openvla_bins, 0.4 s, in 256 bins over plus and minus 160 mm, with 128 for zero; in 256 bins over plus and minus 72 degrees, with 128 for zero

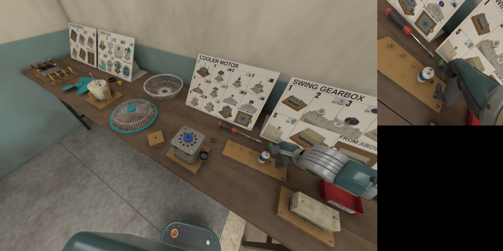R 366 144 549, 0 65 76, 35 -71 61, 11, tips 17 29 106, 18 65 108, 6 44 74, -10 40 66, -21 39 60. Base. Camera 560, 0 -65 -76

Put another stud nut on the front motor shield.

126 137 146 125 126 108 28 128 128 128 128 128 128 128 128 128 128 128 128 128 128 128 128 128 128
